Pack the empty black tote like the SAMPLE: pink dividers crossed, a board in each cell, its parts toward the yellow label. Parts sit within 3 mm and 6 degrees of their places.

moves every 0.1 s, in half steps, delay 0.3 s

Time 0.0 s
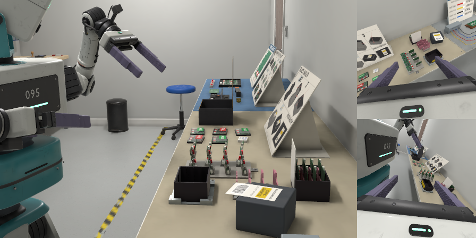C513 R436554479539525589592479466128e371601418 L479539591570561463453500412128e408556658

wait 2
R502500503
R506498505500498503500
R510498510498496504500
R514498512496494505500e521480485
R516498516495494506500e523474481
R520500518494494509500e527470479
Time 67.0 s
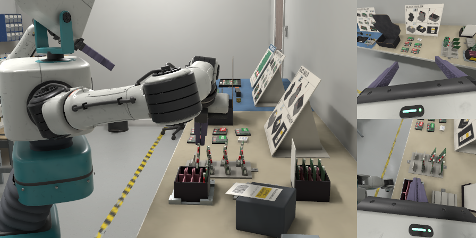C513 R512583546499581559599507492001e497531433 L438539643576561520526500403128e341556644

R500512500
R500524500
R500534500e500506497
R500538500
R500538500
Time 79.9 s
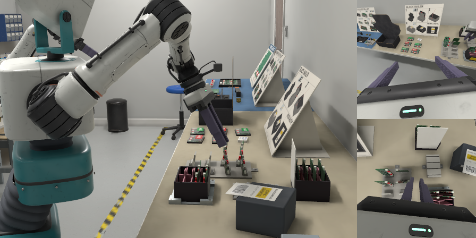C513 R531588559545589493478504403020e494498495 L438539643576561520526500403128e341555644

R513500550508430497500
R510500549509430496500
R509500550509430496500
R507500551509430496500
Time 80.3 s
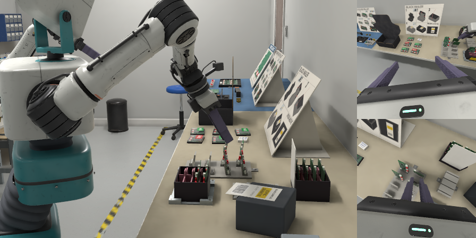C513 R535588570546586522530508405020e498501487 L438539643576561520526500403128e341555644

R507500551509432499500
R504500551510434500500
R502500548508436501500
R501502543508440501500
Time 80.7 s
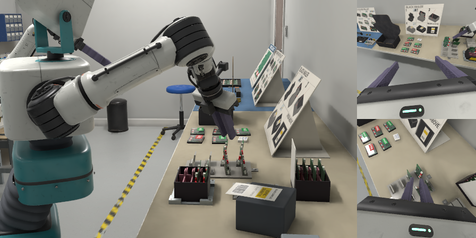C513 R536588582529583547575511434020e505513478 L438539643576561520526500403128e341555644

R500506532507456500500
R500512517504476499500
R499512508502490499500
R500512503
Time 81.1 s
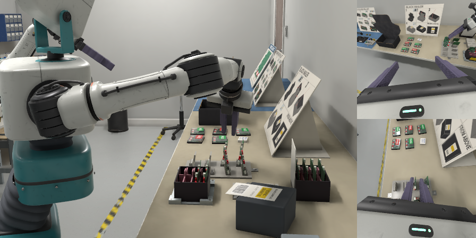C513 R537588592501580560596516477020e511530481 L438539643576561520526500403128e341555644

hold
hold
hold
R502504499
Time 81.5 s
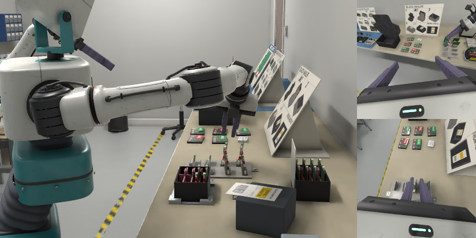C513 R537591595494579561598516488020e511535484 L438539643576561520526500403128e341555644

R499512498
R497522500
R496528501
R497524500
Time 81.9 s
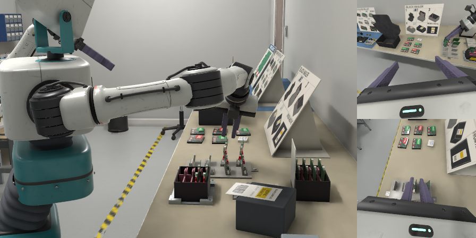C513 R537592594495579561598516488020e511536484 L438539643576561520526500403128e341555644

R499514498
R499506498
hold
hold
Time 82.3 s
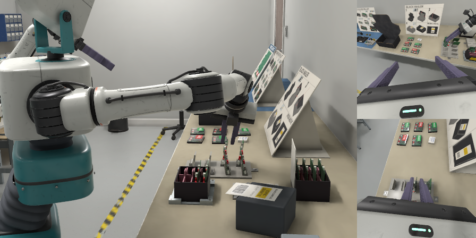C513 R537597594495579561598516488020e512538484 L438539643576561520526500403128e341555644

R500500500500500500480
hold
hold
hold
hold
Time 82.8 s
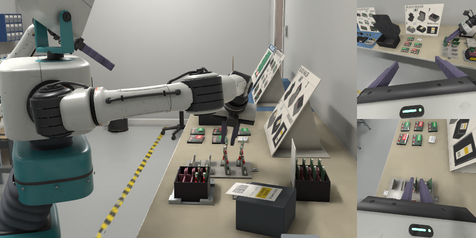C513 R536597594495579561598516488018e512538483 L438539643576561520526500403128e341555644

hold
R503490500
R504476499
R507450500
R512428499
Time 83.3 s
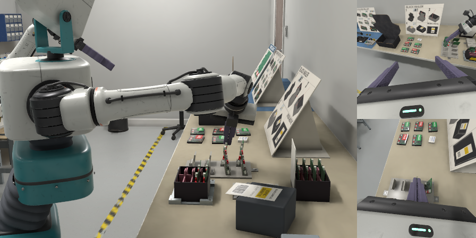C513 R536597594495579561598516488001e512538483 L438539643576561520526500403128e341555644

R512422499
R508430494
R492454479
R476478458499500498500e497474451
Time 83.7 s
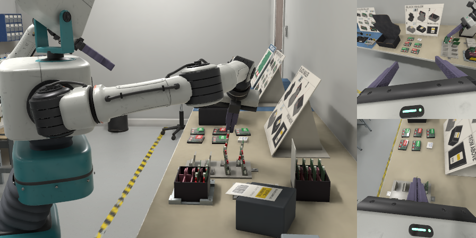C513 R538585594495579561598516488001e511534484 L438539643576561520526500403128e341555644

R461492437499498496500e495476423
R447498422499496496500
R441502417499498496500
R440502415499498496500
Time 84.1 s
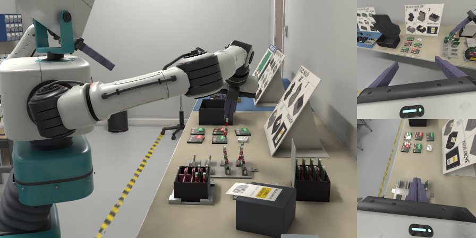C513 R535576587496579561598514488001e510528479 L438539643576561520526500403128e341556644

R441500417499496498500
R443502416499496498500
R443502416498496497500
R444502417498496497500e459502421
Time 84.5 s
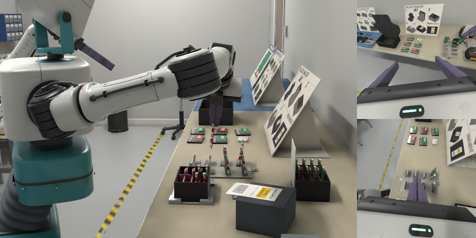C513 R524576571498579561599510489001e507525457 L438539643576561520526500403128e341556644

R454504435
R468508454
R484522474
R494532492
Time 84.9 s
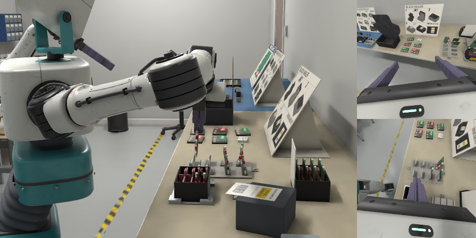C513 R511576551499579561599507492001e499525438 L438539643576561520526500403128e341556644

R499530498
R500518500
R500508500499500498500
hold
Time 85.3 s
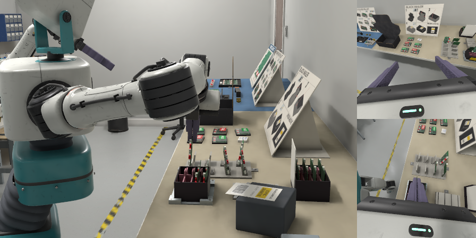C513 R507581547499580561599508492001e495528432 L438539643576561520526500403128e341556644

hold
R500506500
R500512500
R500524500
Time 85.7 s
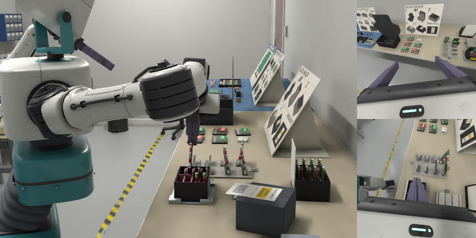C513 R507583547499580560599507492001e496529432 L438539643576561520526500403128e341555644

R500534500
R500538500
R499540498
R500538500e503510500
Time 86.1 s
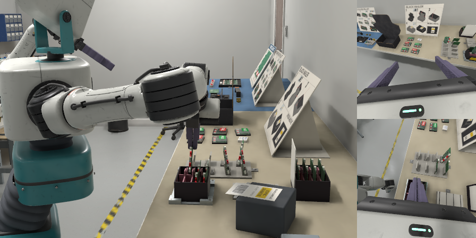C513 R507587547499580560599507492001e496530432 L438539643576561520526500403128e341555644

R500536500e503508500
R500526500e502504499
R500516500
R500506500
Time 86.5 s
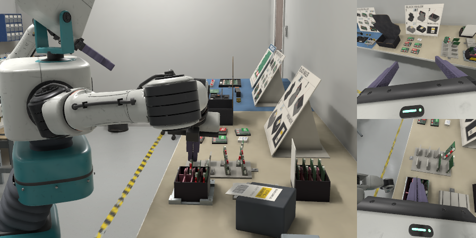C513 R507596547499580560599507492001e497533432 L438539643576561520526500403128e341555644

hold
hold
R500502500500500500510
R500502500500500500507
hold
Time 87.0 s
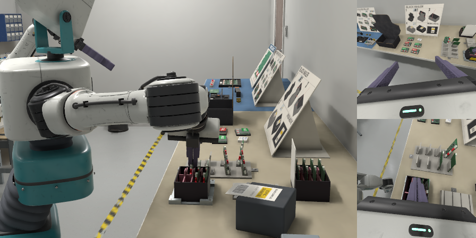C513 R507599547499580560599507492001e497534432 L438539643576561520526500403128e341555644

hold
hold
hold
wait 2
R502486499
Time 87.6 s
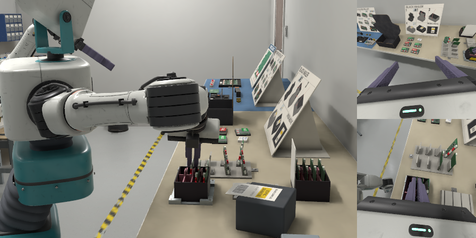C513 R507599546499580560599507492007e497534432 L438539643576561520526500403128e341555644

R503472500500500500513
R508458504
R514450512496500498500
R530464532487500492500
R550486553476502487500
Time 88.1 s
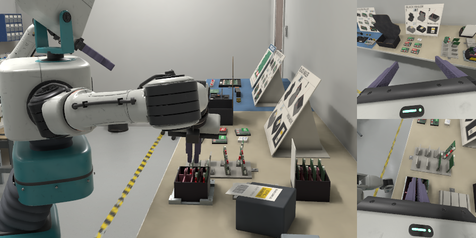C513 R508595547499580560599507492007e497533432 L438539643576561520526500403128e341555644

R563498568471504484500e542446625
R568500575470506482500e531446637
R564500570471506484500
R557500560474506484500
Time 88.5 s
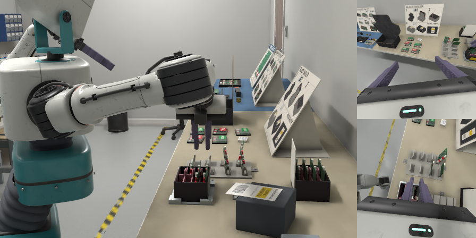C513 R516589555505587550600499491020e502526444 L438539643576561520526500403128e341555644

R539508538485504489500
R520516518493502493500
R508518504
R503514500
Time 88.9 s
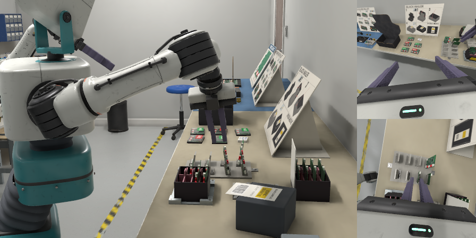C513 R529589570517594531598486489020e507517473 L438539643576561520526500403128e341555644

R500508500
hold
hold
R500506500
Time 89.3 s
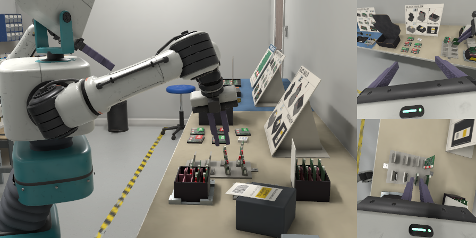C513 R531592571519594529598484489020e507518478 L438539643576561520526500403128e341555644

R502512499
R504522499
R504528499
R503524500
R503514500
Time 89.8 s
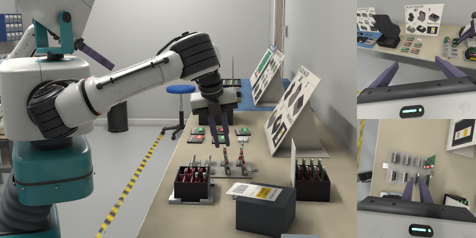C513 R531593571519594529598484489020e507519478 L438539643576561520526500403128e341555644

R502506499
R500502500
hold
R500500500500500500480
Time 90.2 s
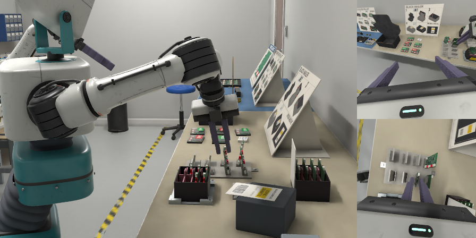C513 R531598571519594529598484489020e508521478 L438539643576561520526500403128e341555644

hold
hold
hold
hold
hold
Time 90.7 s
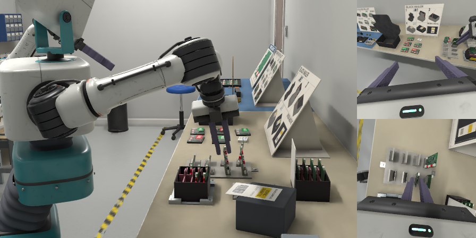C513 R531598571519594529598484489020e508521478 L438539643576561520526500403128e341555644

R498488501
R496472501
R491446501
R488426501
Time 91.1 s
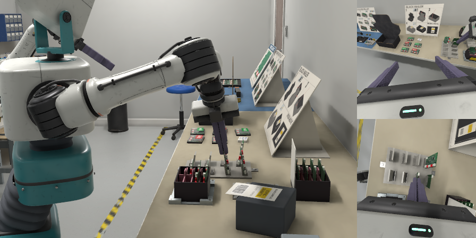C513 R531598571519594529598484489001e508521478 L438539643576561520526500403128e341555644

R487422499500502500500e483460497
R489432498500508500500
R493456490501524502500
R496482481500542503500
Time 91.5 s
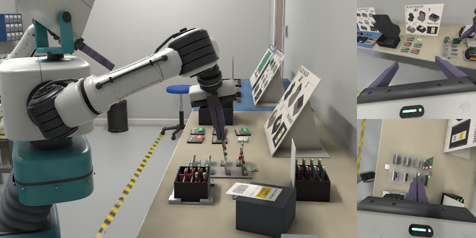C513 R530587571519594529598484488001e507516477 L438539643576561520526500403128e341555644

R499498471500558503500
R500500468501568502500
R499500464501572502500
R497500465501572502500e479466519
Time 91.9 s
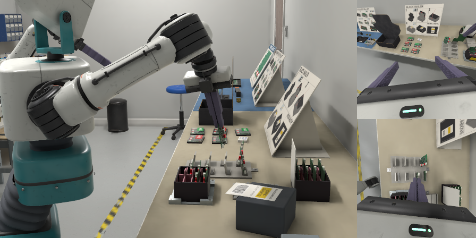C513 R528577568524594524593485465001e503509477 L438539643576561520526500403128e341556644

R496500466501572502500
R493500466501574502500
R492500464501574502500
R490500465501572502500
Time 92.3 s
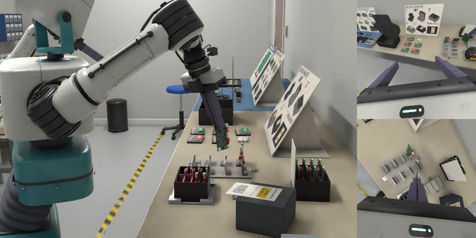C513 R528577560533594509561487422001e499502479 L438539643576561520526500403128e341555644

R489500466500572500500
R485500469502574499500
R481500467502574499500e483486522
R480500468503572500500e484486516
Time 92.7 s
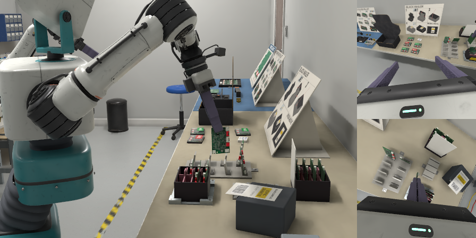C513 R526577552532594492510488401001e496498484 L438539643576561520526500403128e341555644

R477500467503572500500
R474500467502574499500
R472500468500574500500
R471500469500572500500
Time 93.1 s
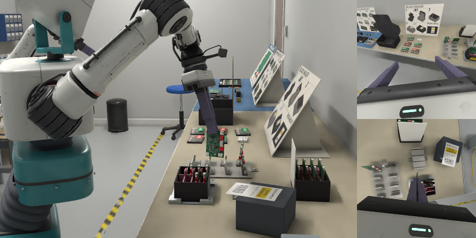C513 R521577545523595478456490411001e493495488 L438539643576561520526500403128e341555644

R468500469500572497500
R465500468500572497500
R465500468500572500500
R466500470500570500500
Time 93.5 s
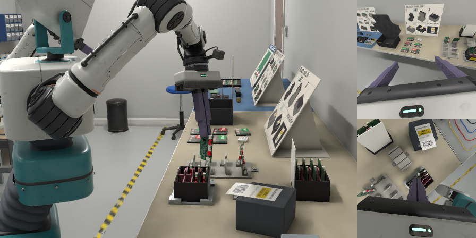C513 R515577538509595469415491448001e491493489 L438539643576561520526500403128e341555644

R471502476499560498500
R477506482499546498500
R487518489500526500500
R495530496500510500500
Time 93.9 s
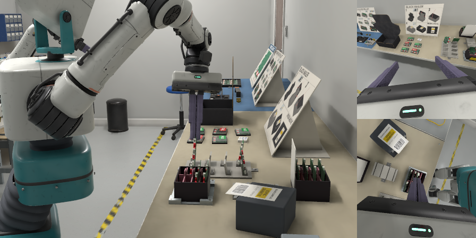C513 R508578531493595469400493499001e489491485 L439539643576561520526500403128e341555644

R497530500
R500522500
hold
hold
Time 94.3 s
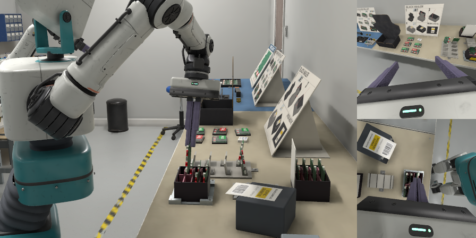C513 R505582529489595471402493516001e489491483 L438539643576561520526500403128e341555644

hold
R500506500
R500512500
R500524500
R501532502
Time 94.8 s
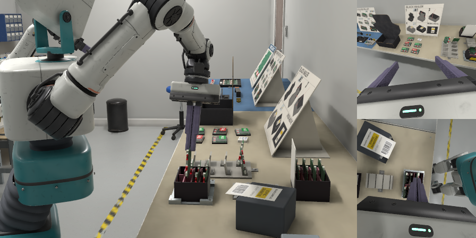C513 R505584529489595470402493516001e490492484 L438539643576561520526500403128e341555644

R501538502e506508513
R500540500e505506514
R500540500e505508514
R500536500e504508512
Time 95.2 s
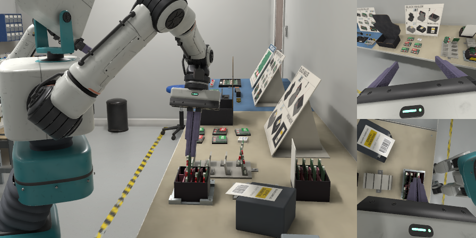C513 R505589529489595470402493516001e492493485 L438539643576561520526500403128e341555644

R500526500e503506508
R498514501e501502504
R500506500e501500502
hold
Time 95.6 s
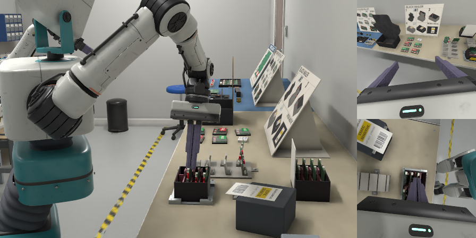C513 R505598529489595470402493516001e493495488 L438539643576561520526500403128e341555644

hold
hold
R500502500500500500510
R500502500500500500507
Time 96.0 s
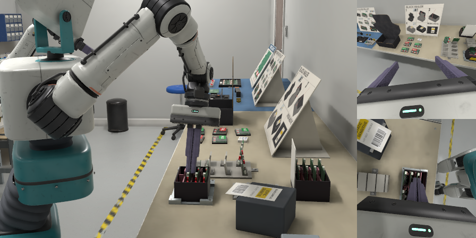C513 R505600530489595470402493516001e493496489 L438539643576561520526500403128e341555644

hold
hold
hold
hold
hold
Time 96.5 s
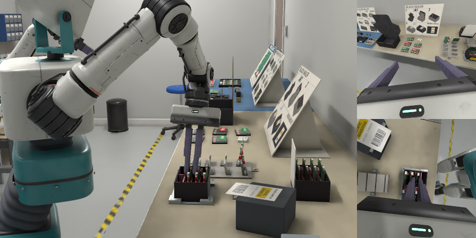C513 R505600529488595470402493516011e493496489 L438539643576561520526500403128e341555644

hold
R500488500
R502474499500500500513
R506456501
R508446504500494500500
R519458513497476500500
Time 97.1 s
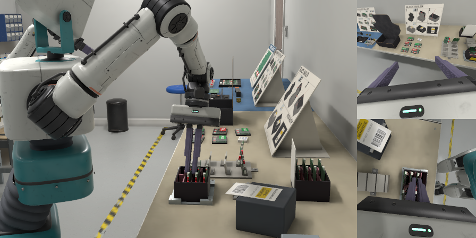C513 R505599529489595470402493516007e493495489 L438539643576561520526500403128e341555644

R531480527496460498500
R542496539494444495500
R547500543493434493500
R548500547494430492500
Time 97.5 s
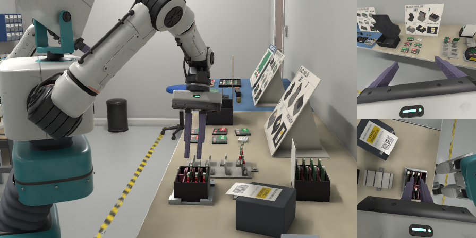C513 R508589531491595469401494508020e491492488 L438539643576561520526500403128e341555644

R548500547494430492500
R548500547496430491500
R546500548499430491500
R542500546500430490500
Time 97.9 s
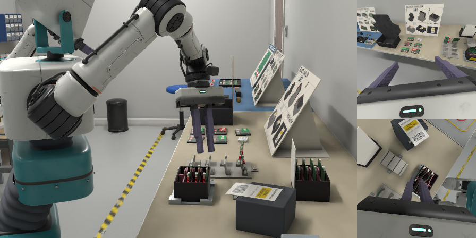C513 R517588540511593465408497462020e491496497 L438539643576561520526500403128e341555644

R542500546500430490500
R539500548503430490500
R536500548503430490500e506498474
R535500546503430490500
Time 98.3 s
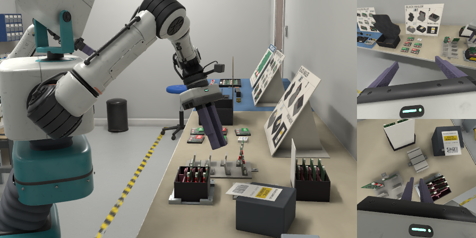C513 R528588550534591475440501420020e491497500 L438539643576561520526500403128e341555644

R532498549506430491500
R530500550507430493500
R527500549508430494500
R526500550508430494500
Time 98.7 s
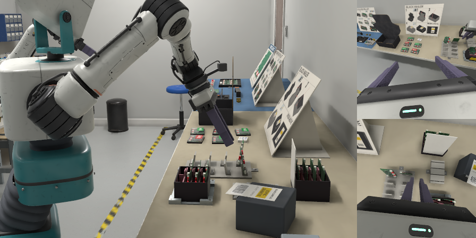C513 R536588561548588499490504401020e493497495 L438539643576561520526500403128e341556644

R523500550509432496500
R521500551509432496500
R521500551510430497500
R519500551509430499500e541600478
